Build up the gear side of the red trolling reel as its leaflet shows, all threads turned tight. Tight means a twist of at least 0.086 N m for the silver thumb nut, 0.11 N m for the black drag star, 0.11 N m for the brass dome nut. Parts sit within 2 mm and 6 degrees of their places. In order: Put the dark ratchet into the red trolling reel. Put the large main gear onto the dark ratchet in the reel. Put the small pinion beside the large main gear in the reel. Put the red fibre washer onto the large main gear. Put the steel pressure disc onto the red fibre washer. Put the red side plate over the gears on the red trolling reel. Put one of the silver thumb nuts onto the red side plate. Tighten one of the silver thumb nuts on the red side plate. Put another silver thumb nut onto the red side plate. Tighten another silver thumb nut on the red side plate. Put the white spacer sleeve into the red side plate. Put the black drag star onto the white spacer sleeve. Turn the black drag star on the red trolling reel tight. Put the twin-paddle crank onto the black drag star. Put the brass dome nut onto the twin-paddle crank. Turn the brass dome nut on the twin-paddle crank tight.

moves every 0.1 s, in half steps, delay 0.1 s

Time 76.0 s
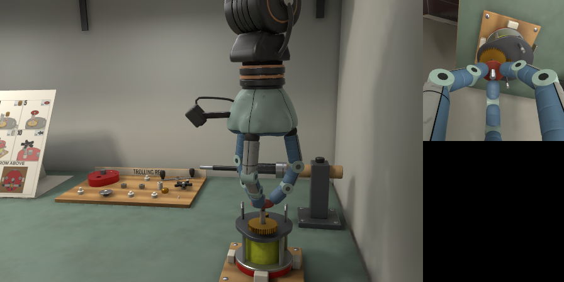C511 R517544368500600500547501588018t500484646i515509646m485508647e461424333

R500510500
R500510500
R500512500
R500512500
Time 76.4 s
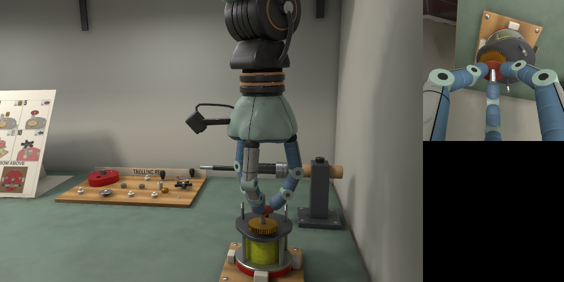C511 R517546368500600500547501588018t500484646i515509646m484508647e462425333

R500510500
R500510500
R500510500
R500510500
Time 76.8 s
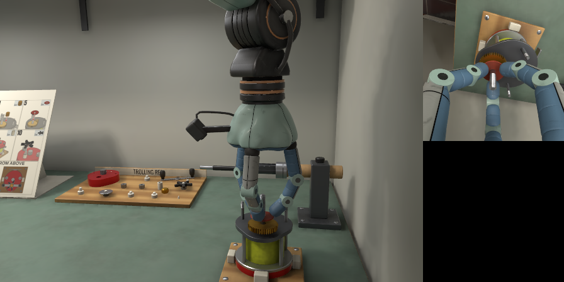C511 R517549368500600500547501588018t500484646i515509646m484508647e463426334

R500510500
R500510500
R500508500
hold
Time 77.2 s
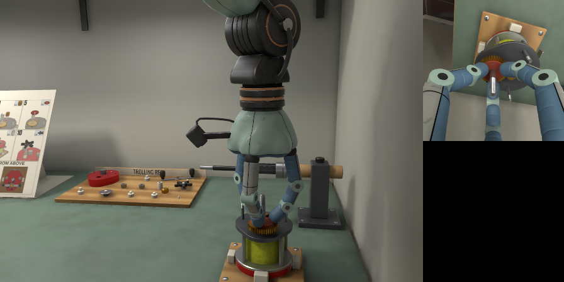C511 R517550368500600500547501588018t500484646i515509646m485508647e464427335

hold
Rt500504498i494496497m507497497
Rt500499500i499499499m502500499
Rt500494500i504502500m497503500
Rt500492500i506503500m495504500
Rt500492501m494504501
hold
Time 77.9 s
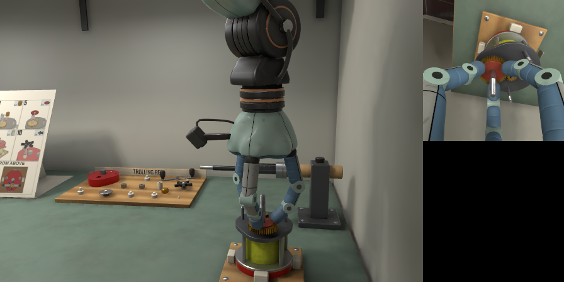C511 R517551368500600500547501588029t500477646i519511646m481511646e464427335

Rt500499500m497502500
Ri502501501m499500500
hold
hold
R499488502i502502501
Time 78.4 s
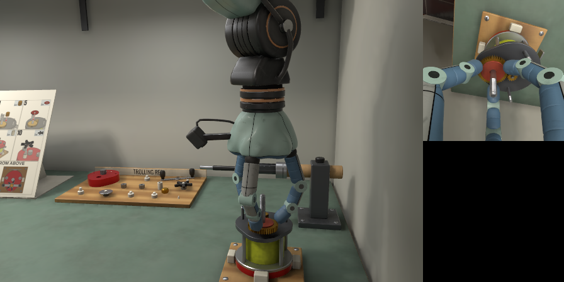C511 R517551368500600500547501588032t500476646i520511646m479512647e464427335

R498472504
R494452508500498500500i501501500
R485432517501494498500i500499500
R471422532504490491500
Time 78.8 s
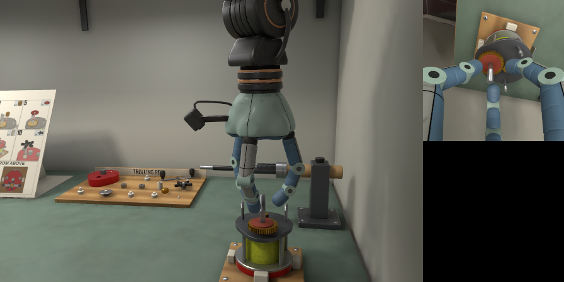C511 R515540370500600500545500589033t500476646i521513647m479512647e459422332

R454418548511484479500
R441422560517478470500
R437434565527476469500
R437448565533476470500
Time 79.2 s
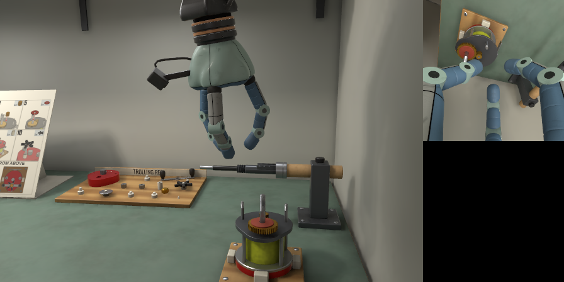C511 R504524383519597514529480594032t500476646i521512647m479512647e441412324

R436456566537476471500
R431460575537474476500
R428464582532472480500
R426472586524472487500
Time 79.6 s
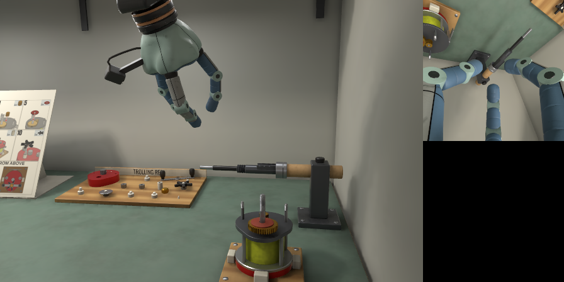C511 R490515400531585543505453588032t500476646i521512647m479512647e431408316

R423480591514472494500
R421492595507472499500
R421510595504474502500
R421528592501474503500
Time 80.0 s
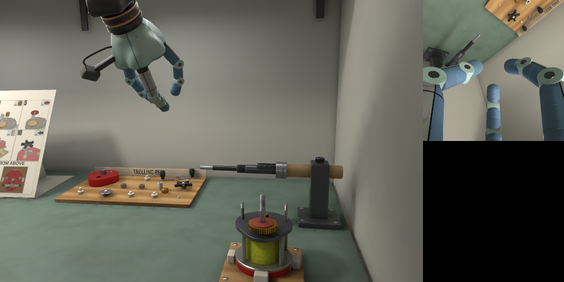C511 R473512420524580555486447584032t500476646i521512647m479512647e431409322

R421544588496476504500
R423558582486476506500
R427568575472478511500
R430572568460480513500
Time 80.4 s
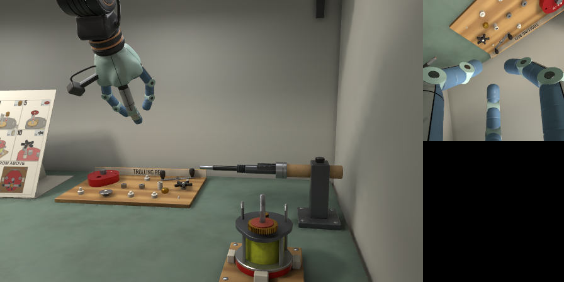C511 R456524438511587548473456586032t500476646i521512647m479512647e433417340

R437572560455482514500
R441576556453482510500
R438584556451484505500
R446584551459486502500
